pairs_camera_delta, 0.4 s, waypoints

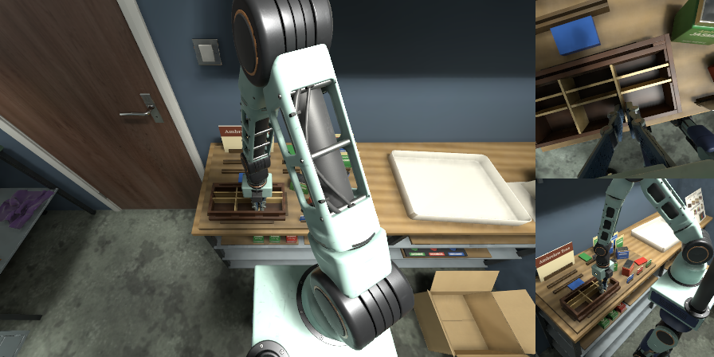R -33 109 798, 0 57 82, 100 0 0, 10. Base. Head 0 55. Camera 1581, 0 -57 -82

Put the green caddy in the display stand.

position x=+0 y=-3 z=-4 grip=+6 | base forward=+0 left=+0 turn_left=+0.0
